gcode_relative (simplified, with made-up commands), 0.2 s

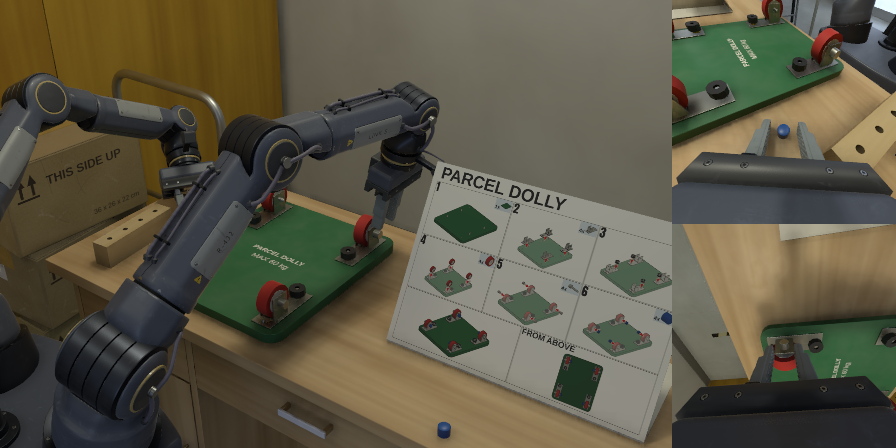R 639 -239 847, 0 22 -98, -100 0 0, 28. L 527 117 773, -46 -67 -59, -83 56 0, 37. Base. Camera -411 -912 1550, 70 52 -50, 59 -81 -2

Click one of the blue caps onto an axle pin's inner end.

T2 G91 G1 X-0.3 Y-0.6 Z-0.1 A-0.2 B0.1 C0.0 S0.5
